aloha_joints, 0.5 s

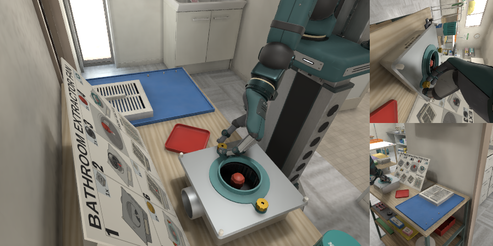R joints -28 35 124 -29 -58, 554 243 103, 61 -25 -75, 32 95 -6, 19, tips 15 29 125, 21 62 126, 4 64 125. Torso joints 713. Base. Camera 837 544 496, -38 -67 -64, -89 45 5
[-0.495, 0.611, 2.160, -0.514, -1.018, 0.20, 0.015, 0.029, 0.125, 0.021, 0.062, 0.126, 0.004, 0.064, 0.125, 0.713, 0.000, 0.000, 0.000]

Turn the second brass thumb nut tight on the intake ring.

[-0.463, 0.597, 2.057, -0.253, -0.559, 0.01, 0.016, 0.038, 0.122, 0.021, 0.056, 0.123, 0.004, 0.061, 0.124, 0.713, 0.000, 0.000, 0.000]
